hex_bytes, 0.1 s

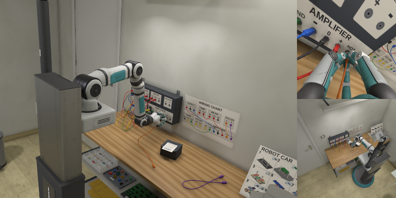R 183 764 1700, 70 17 69, 63 30 -71, 8, tips 0 -11 146, 10 -3 146, 7 10 146, -8 10 146, -10 -3 146. Base. Camera 1688, 3 34 94, 100 -9 0

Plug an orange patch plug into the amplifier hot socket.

800800800800800800CE68008008007FE80080E7FC7FC80E8008008007F47FC810800800800
